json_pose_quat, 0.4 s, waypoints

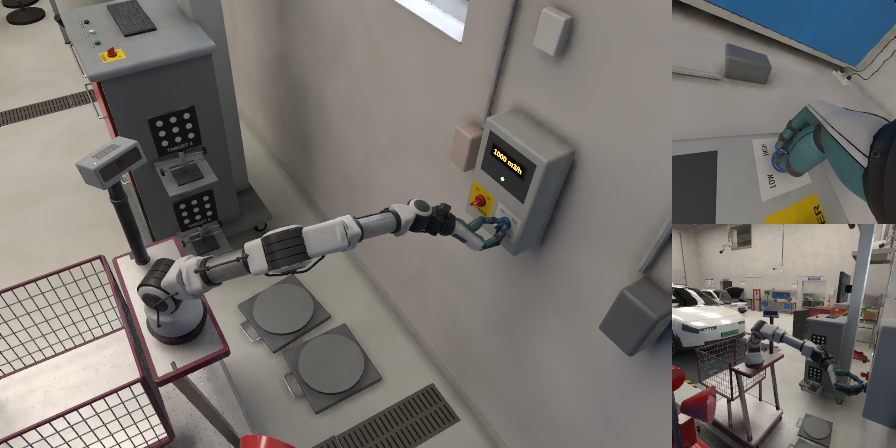R 1122 -459 1168, 99 -8 10, -1 -80 -60, 5, tips 16 35 123, 22 54 125, 5 56 125, -12 58 122. Camera 233 -1128 2196, 34 62 -71, 87 -49 0
{"arm": {"position": [1.122, -0.459, 1.168], "rotation": [0.206, -0.629, 0.238, -0.711], "gripper": 0.005, "thumb": [0.016, 0.035, 0.123], "index": [0.022, 0.054, 0.125], "middle": [0.005, 0.056, 0.125], "ring": [-0.012, 0.058, 0.122]}}

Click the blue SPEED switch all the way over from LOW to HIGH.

{"arm": {"position": [1.122, -0.460, 1.167], "rotation": [0.288, -0.598, 0.327, -0.673], "gripper": 0.000, "thumb": [0.018, 0.054, 0.115], "index": [0.020, 0.041, 0.119], "middle": [0.004, 0.050, 0.122], "ring": [-0.012, 0.052, 0.120]}}
